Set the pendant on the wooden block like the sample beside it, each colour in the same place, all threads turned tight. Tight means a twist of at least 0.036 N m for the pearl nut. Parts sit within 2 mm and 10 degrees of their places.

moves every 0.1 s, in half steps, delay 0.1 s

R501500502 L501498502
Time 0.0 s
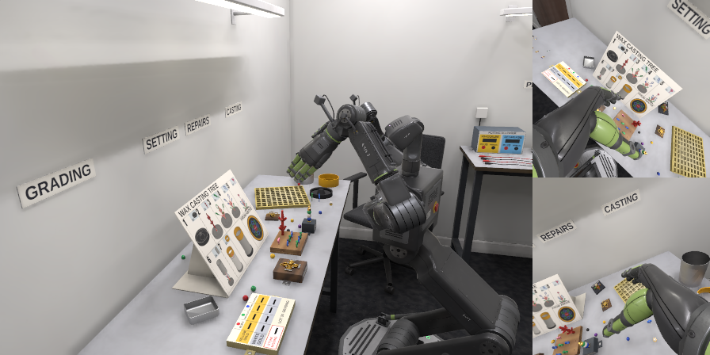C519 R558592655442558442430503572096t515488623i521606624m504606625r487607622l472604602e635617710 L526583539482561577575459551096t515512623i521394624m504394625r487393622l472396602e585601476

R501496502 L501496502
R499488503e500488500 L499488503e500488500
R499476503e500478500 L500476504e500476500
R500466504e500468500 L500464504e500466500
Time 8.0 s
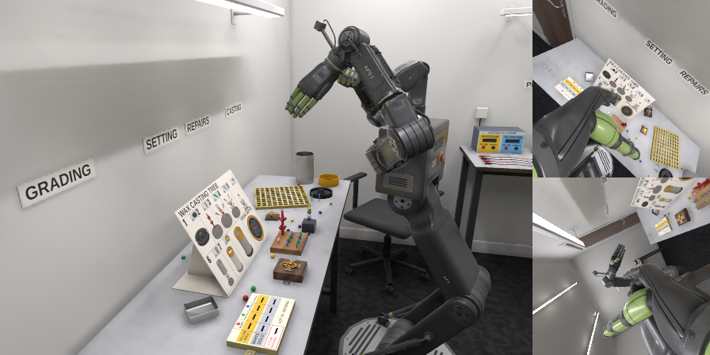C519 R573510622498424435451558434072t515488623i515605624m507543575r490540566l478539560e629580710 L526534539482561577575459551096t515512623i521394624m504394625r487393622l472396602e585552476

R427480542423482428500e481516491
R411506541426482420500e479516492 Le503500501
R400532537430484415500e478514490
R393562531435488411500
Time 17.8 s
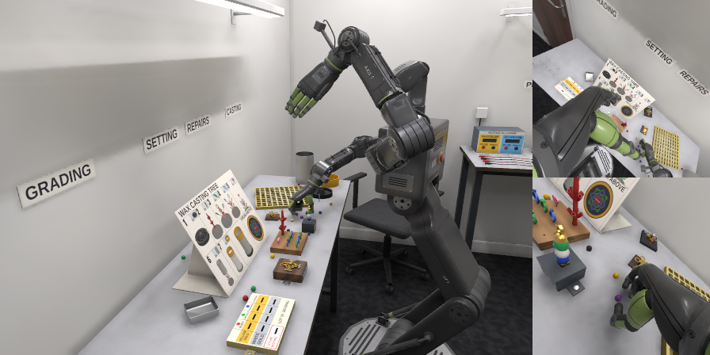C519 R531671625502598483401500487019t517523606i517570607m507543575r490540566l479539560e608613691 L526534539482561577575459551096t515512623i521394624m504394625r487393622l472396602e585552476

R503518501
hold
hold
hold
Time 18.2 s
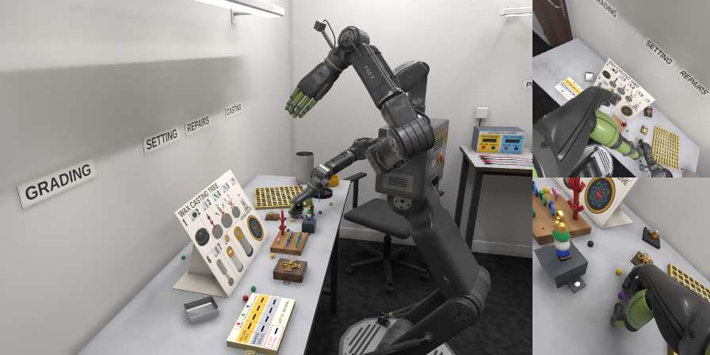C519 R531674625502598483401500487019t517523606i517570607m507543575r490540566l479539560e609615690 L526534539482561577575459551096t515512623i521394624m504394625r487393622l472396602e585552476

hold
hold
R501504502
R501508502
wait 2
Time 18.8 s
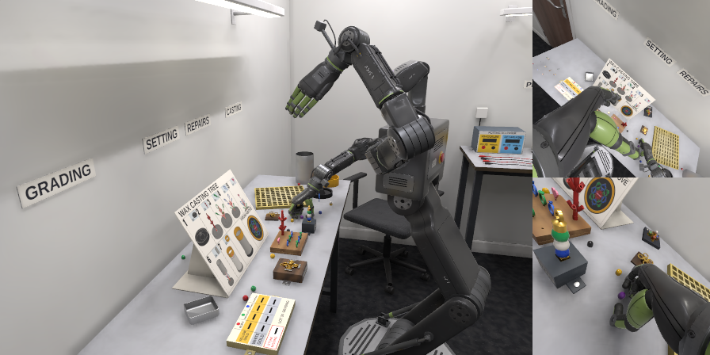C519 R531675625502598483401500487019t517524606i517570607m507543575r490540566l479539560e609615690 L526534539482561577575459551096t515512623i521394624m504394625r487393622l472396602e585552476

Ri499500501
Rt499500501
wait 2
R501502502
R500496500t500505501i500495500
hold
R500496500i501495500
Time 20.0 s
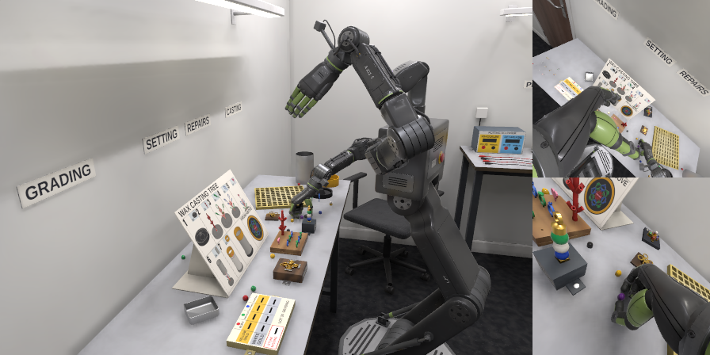C519 R530674625502598483401500487009t517529606i518562608m507543575r490540566l479539560e608615690 L526534539482561577575459551096t515512623i521394624m504394625r487393622l472396602e585552476

Rt500504500i500495500
Rt500504500i500495500
Rt500502500i500499500
Rt500501499i500498498m500500499l500500499
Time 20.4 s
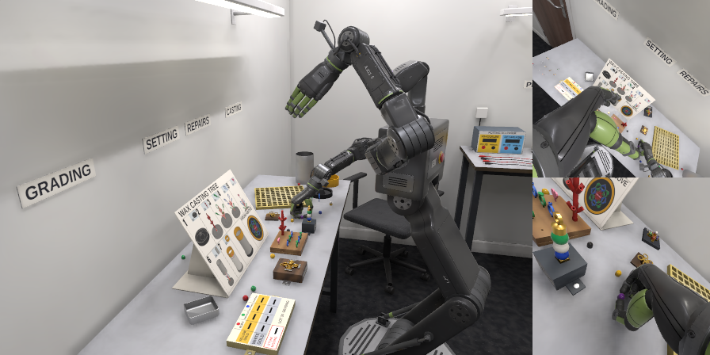C519 R530674625502598483401500487003t517532607i518557609m507543575r490540566l479539560e608615690 L526534539482561577575459551096t515512623i521394624m504394625r487393622l472396602e585552476

Rt501503498i501496497m500500497r500500497l500500497
hold
R503494501t500504498i501494498m500500497r500500497
R503486501m500500497r500500497l501501498
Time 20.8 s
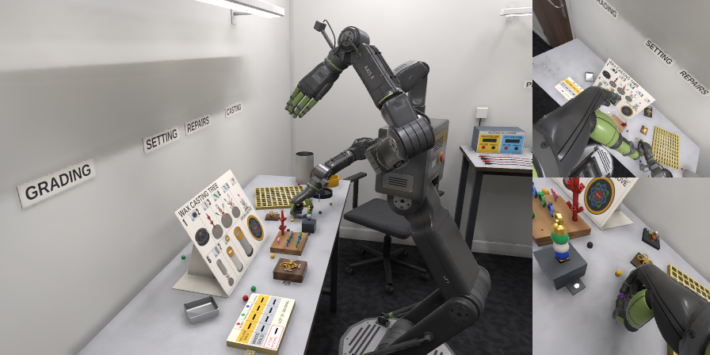C519 R530674625502598483401500487003t518533606i518557608m507544572r490540563l479540557e608615690 L526534539482561577575459551096t515512623i521394624m504394625r487393622l472396602e585552476

R503476501i501494497m500500497l501501498e495482504
R503472501500498500500t500502499i501496498m500500497r500500497l501501498
R504470500501490502500t500501499m500500497r500501498l500500498
R509470500503480503500
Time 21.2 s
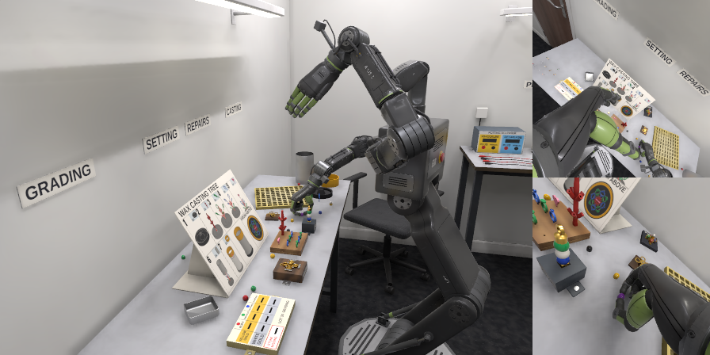C519 R531669625502598483401500485003t518533607i519557609m507544568r490540560l479541555e608611691 L526534539482561577575459551096t515512623i521394624m504394625r487393622l472396602e585552476

R526468504504468505500
R542468505506458504500m500500501r499501500
R549470502507452506500
R550474495507448506500
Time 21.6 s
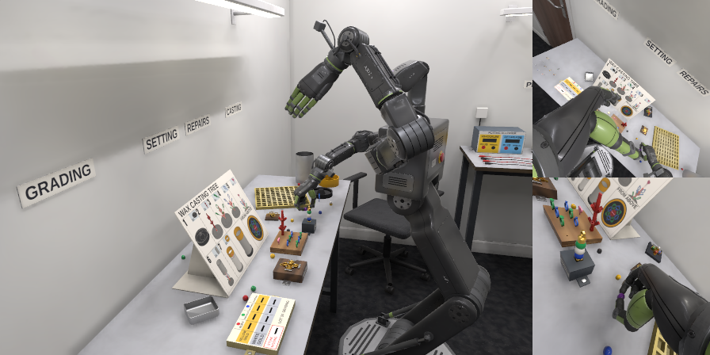C519 R537663625503599488408498460003t518533607i519557609m507544567r490541559l479540554e611604697 L526534539482561577575459551096t515512623i521394624m504394625r487393622l472396602e585552476

R551476481507448506500t500502498e504466514
R550476466507448506500i501495497m500501499e495470504
R553478447507448506500t500503498m500501498r500501499l500501499e483478492
R555478433507448506500i501494497m500500497r500501498e475482485
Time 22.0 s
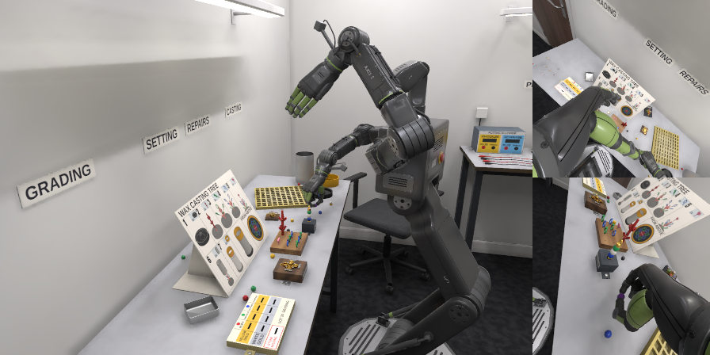C519 R547658620502600494430497428003t518533606i519557609m507544567r490541559l479540554e610597698 L526534539482562577575459551096t515512623i521394624m504394625r487393622l472396602e585552476

R558480425507450506500m500500498l500501498e468484477
R555478422507454506500t500502499i501495497
R547482430506460504500t500501499i500496498l501500500
R537484446504468505500m500500502r500500501l501499501
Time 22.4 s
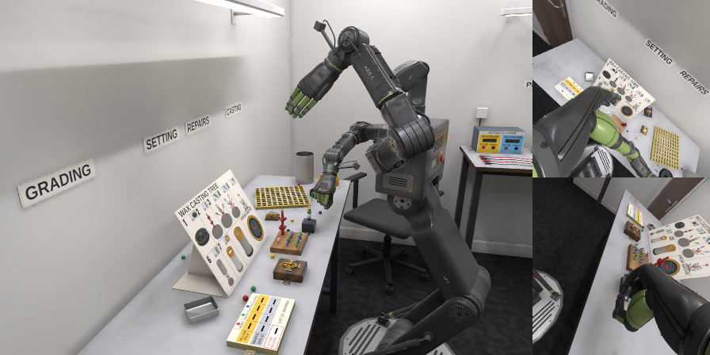C519 R559654604498600500460499408003t518533607i519557609m507544565r490542558l478542552e603594692 L526534539482561577575459551096t515512623i521394624m504394625r487393622l472396602e585552476

R523490469501482502500r500499502l501499502
R509496491500494500500
hold
hold
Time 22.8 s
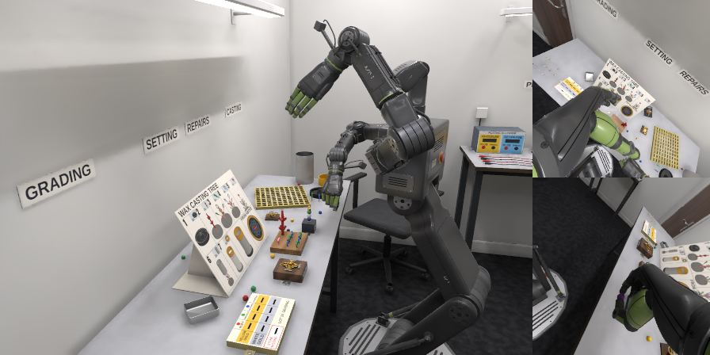C519 R562653599497600501471500404003t518533607i518557609m507544567r490541559l479540554e601594690 L526534539482561577575459551096t515512623i521394624m504394625r487393622l472396602e585551476

hold
B500504500
B500510500
B499518500
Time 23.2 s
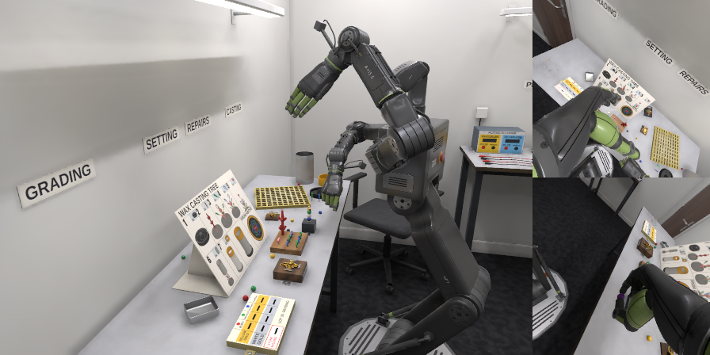C519 R562653598497600501471500404003t518533607i518557609m507544567r490541560l479540554e600594689 L526533539482562577575459551096t515512623i521394624m504394625r487393622l472396602e584552475

B499525500
B498532500
B498537500
B498542500
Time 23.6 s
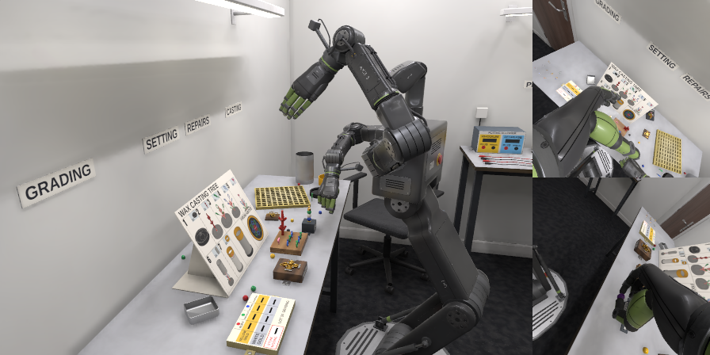C519 R555653589497600501471500404003t518533607i518557609m507544567r490541560l479540554e592594678 L519534529482562577575459551096t515512623i521394624m504394625r487393622l472396602e577552464

B498548500
R501498502 B498552500
B498554500
B498556500
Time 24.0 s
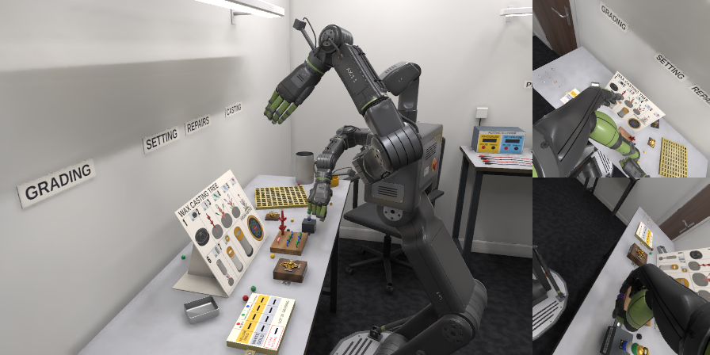C519 R543653571497600501471500404003t518533607i518557609m507544567r490541560l479540554e580594660 L507534512482561577575459551096t515512623i521394624m504394625r487393622l472396602e564552446

B498557499
B497558499
B497557500
B497555500
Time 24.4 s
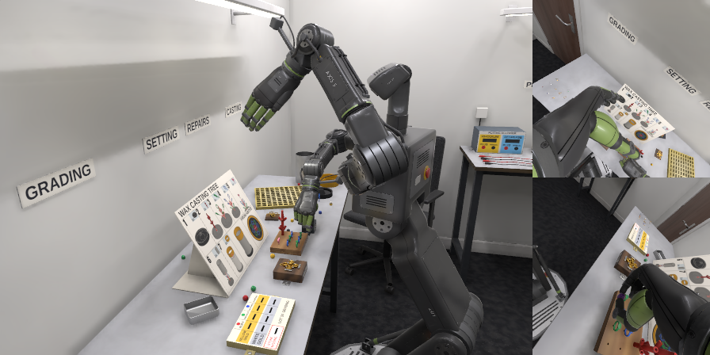C519 R531653554497600501471500404003t518533607i518557609m507544567r490541560l479540554e570594645 L494534494482561577575459551096t515512623i521394624m504394625r487393622l472396602e553552431

B498552500
B498549500
B498545500
B498540500
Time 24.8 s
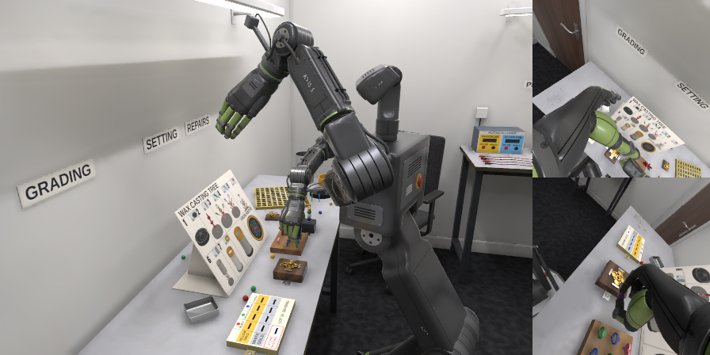C519 R516653532497600501471500404003t518533607i518557609m507544567r490541560l479540554e554594622 L480534473482561577575459551096t515512623i521394624m504394625r487393622l472396602e538551408

B499533500
B499527500
B499520500
B499513500
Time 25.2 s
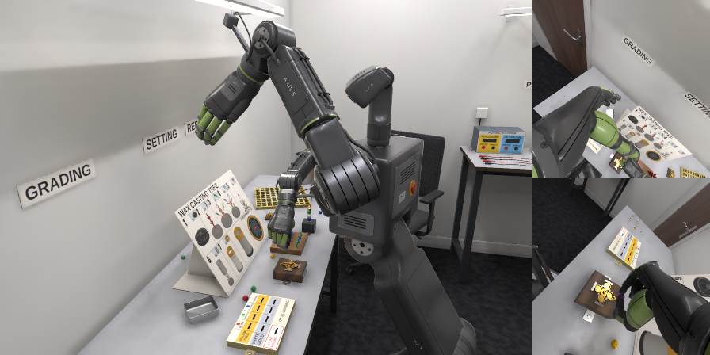C519 R509653522497600501471500404003t518533607i518557609m507544567r490541560l479540554e548594614 L473534462482561577575458551096t515512623i521394624m504394625r487393622l472396602e532551400

B500506500
hold
hold
hold
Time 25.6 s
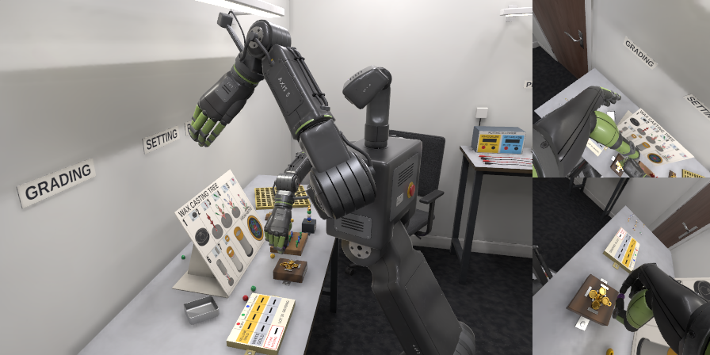C519 R507653519497600501471500404003t518533607i518557609m507544567r490541560l479540554e546594611 L471534460482562577576459551096t515512623i521394624m504394625r487393622l472396602e530551397

hold
hold
hold
hold
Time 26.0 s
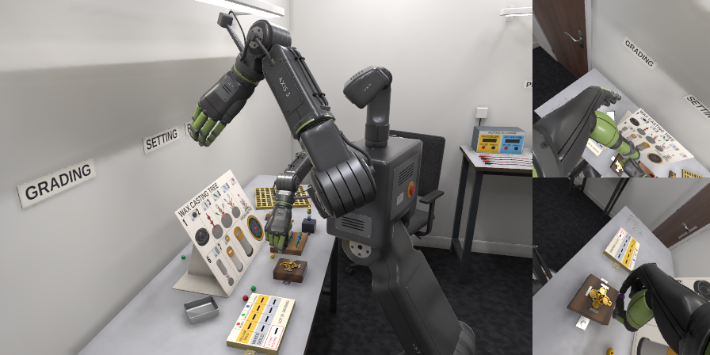C519 R507653519497600501471500404003t518533607i518557609m507544567r490541560l479540554e546594610 L471534459482561577575459551096t515512623i521394624m504394625r487393622l472396602e530552396

hold
R504516505
R507534506
R507538506
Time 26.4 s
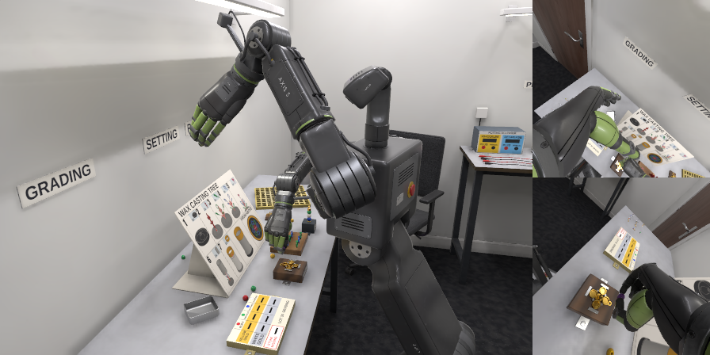C519 R508655520497600501471500404003t518533607i518557609m507544567r490541560l479540554e547596611 L471534460482561577575459551096t515512623i521394624m504394625r487393622l472396602e530552396

R504530505
R503518503
hold
L503498501
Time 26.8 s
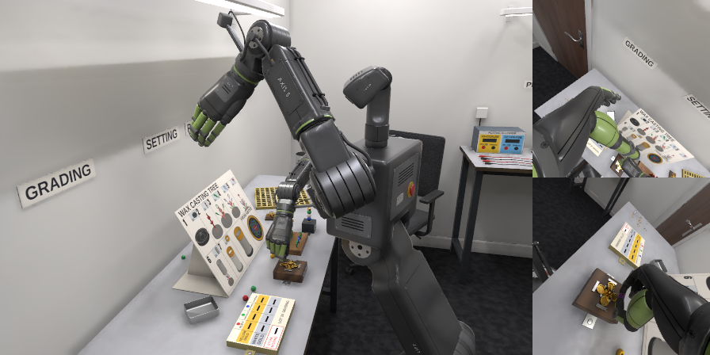C519 R508661520497600501471500404003t518533607i518557609m507544567r490541560l479540554e547599611 L471534460482561577575459551096t515512623i521394624m504394625r487393622l472396602e530552396

hold
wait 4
R515498495
R530498488
R537500485
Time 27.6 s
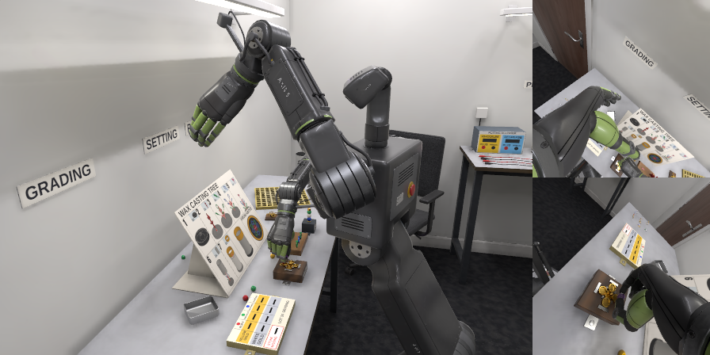C519 R511661519497600501471500404003t518533607i518557609m507544567r490541560l479540554e548599611 L471534460482561577575459551096t515512623i521394624m504394625r487393622l472396602e530552396

R535504486
R524512491
R514516496
R504516500
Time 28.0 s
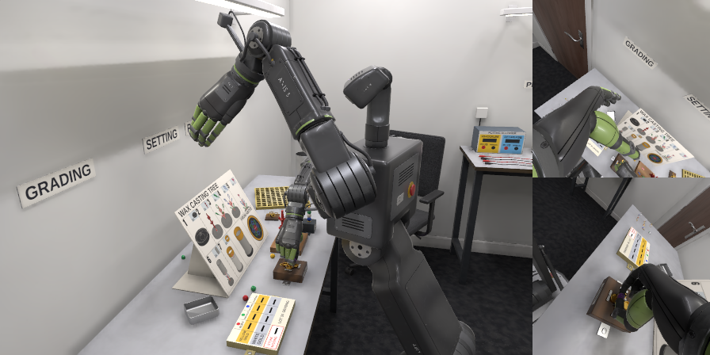C519 R516663517497600501471500404003t518533607i518557609m507544567r490541560l479540554e548602611 L471534459482561577575459551096t515512623i521394624m504394625r487393622l472396602e530552396

R501512502
R501508502
R503506501
R504504500
